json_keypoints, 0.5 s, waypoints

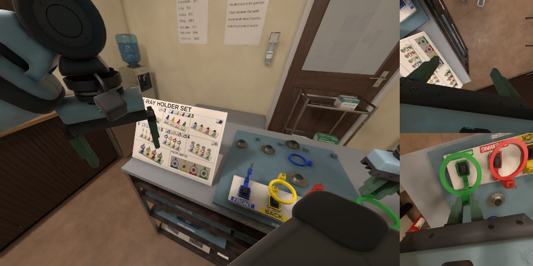R 144 -536 1019, 0 0 -100, 76 65 0, 15. L 432 5 1161, 0 0 -100, 0 100 0, 110. Base. Camera 178 -40 1357, 72 -37 -59, -45 -89 0
{"right": {"points": [143.6, -536.4, 1139.3, 130.6, -547.8, 1019.2, 157.5, -524.7, 1019.3]}, "left": {"points": [431.6, 4.8, 1280.8, 431.8, 69.6, 1160.7, 431.9, -60.4, 1161.0]}, "base": [0.0, 0.0, 0.000]}

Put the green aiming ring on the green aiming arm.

{"right": {"points": [143.5, -536.4, 1127.3, 132.9, -545.8, 1007.2, 155.2, -526.7, 1007.4]}, "left": {"points": [431.0, 4.4, 1281.5, 431.0, 69.3, 1161.4, 431.1, -60.7, 1161.5]}, "base": [-0.1, 0.2, 0.000]}
